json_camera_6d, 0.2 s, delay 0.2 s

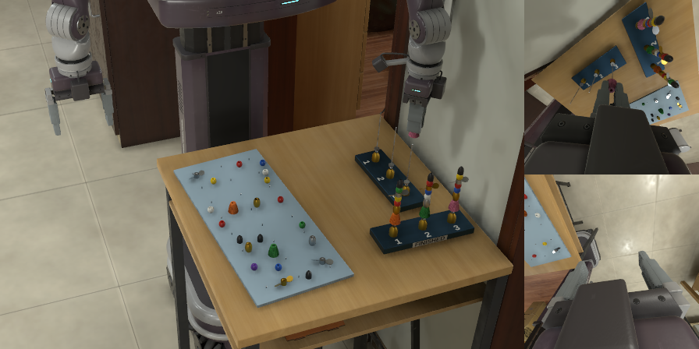R -361 -106 1651, -1 80 60, -94 20 -28, 94. L 318 -105 1697, -1 80 61, -38 56 -74, 13. Camera 1937, 1 -80 -60
{"right": {"position": [-0.361, -0.106, 1.651], "rotation": [0.344, 0.568, -0.748, -0.939, 0.202, -0.279], "gripper": 0.094}, "left": {"position": [0.318, -0.105, 1.697], "rotation": [0.925, 0.237, -0.297, -0.380, 0.558, -0.738], "gripper": 0.013}}

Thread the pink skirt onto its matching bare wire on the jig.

{"right": {"position": [-0.361, -0.105, 1.651], "rotation": [0.344, 0.567, -0.748, -0.939, 0.202, -0.279], "gripper": 0.094}, "left": {"position": [0.317, -0.081, 1.713], "rotation": [0.925, 0.237, -0.297, -0.380, 0.557, -0.738], "gripper": 0.010}}
